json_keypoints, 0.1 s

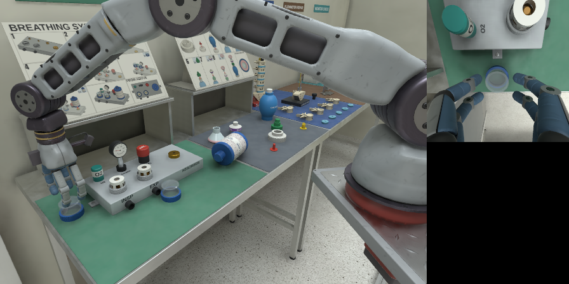R 927 -219 71, 0 -1 -100, -65 76 -1, 53, tips 18 -35 146, 18 35 146, -18 35 146, -18 -35 146. Base. Camera 633 385 472, -12 -90 -42, -99 13 0
{"arm": {"points": [927.3, -218.0, 190.6, 951.2, -247.2, 70.9, 903.8, -191.1, 70.3], "thumb": [18.3, -34.9, 146.5], "index": [18.4, 34.6, 146.4], "middle": [-18.4, 34.9, 146.3], "ring": [-18.4, -35.0, 146.1]}, "base": [0.0, 0.0, 0.000]}

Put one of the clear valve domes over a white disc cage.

{"arm": {"points": [927.6, -219.9, 178.0, 951.0, -246.4, 58.2, 906.3, -193.4, 57.8], "thumb": [18.3, -31.4, 146.5], "index": [18.4, 31.6, 146.4], "middle": [-18.4, 31.9, 146.3], "ring": [-18.4, -32.5, 146.1]}, "base": [-0.1, 0.0, 0.000]}
